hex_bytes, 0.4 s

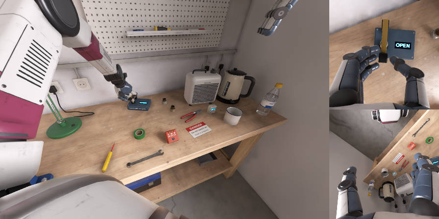R 250 3 226, 0 100 0, -91 0 41, 126, tips 0 -75 145, 23 74 147, 0 74 147, -23 74 147. L -227 390 656, 5 86 51, 99 0 -10, 29, tips 0 22 144, 23 -19 146, 0 -25 147, -23 -18 146. Camera 1381, 0 60 80, 100 0 0

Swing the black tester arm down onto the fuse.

8008008008008008000008008008008008008008008008008008008009A28905408008008008228008817FB80078480380079C7FA800778800
